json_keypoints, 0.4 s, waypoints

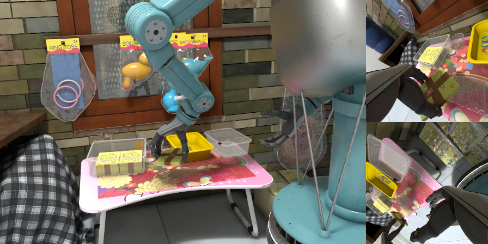R 318 112 416, 12 99 -1, 0 -1 -100, 81, tips 15 -1 124, 21 94 126, 4 95 125. L 347 418 356, -1 -1 -100, -58 -82 2, 71, tips 15 -4 125, 21 -90 126, 4 -90 125. Camera -729 704 807, 91 -28 -29, -30 -95 -4
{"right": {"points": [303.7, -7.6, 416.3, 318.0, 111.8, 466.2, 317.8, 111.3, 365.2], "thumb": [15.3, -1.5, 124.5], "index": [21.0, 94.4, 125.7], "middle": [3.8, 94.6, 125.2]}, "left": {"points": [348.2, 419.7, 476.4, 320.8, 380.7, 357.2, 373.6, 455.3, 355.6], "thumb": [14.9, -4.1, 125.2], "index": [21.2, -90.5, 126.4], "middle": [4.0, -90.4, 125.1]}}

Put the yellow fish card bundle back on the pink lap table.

{"right": {"points": [303.8, -7.2, 416.2, 318.0, 112.2, 465.9, 317.9, 111.7, 365.4], "thumb": [15.4, -1.4, 124.5], "index": [20.9, 94.6, 125.6], "middle": [3.8, 94.9, 125.2]}, "left": {"points": [357.7, 489.9, 446.6, 349.5, 449.8, 327.5, 363.4, 524.7, 325.7], "thumb": [16.5, -29.7, 123.3], "index": [21.0, -77.1, 126.5], "middle": [4.1, -79.1, 124.0]}}
